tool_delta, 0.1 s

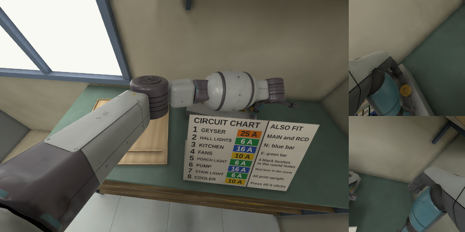R 564 214 245, 0 100 0, 54 0 84, 119, tips 21 -14 152, 30 130 154, 6 130 155. L 424 557 480, 0 100 0, -38 0 -92, 21, tips 24 -29 133, 25 -87 135, 9 -54 93. Base. Head 3 52. Camera 623, 0 79 62, 100 0 0

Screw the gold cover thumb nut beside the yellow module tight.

R500500500500500500500t500500500i500500500 L501500500500500500494t500495500i500505500m500500500 B500500500
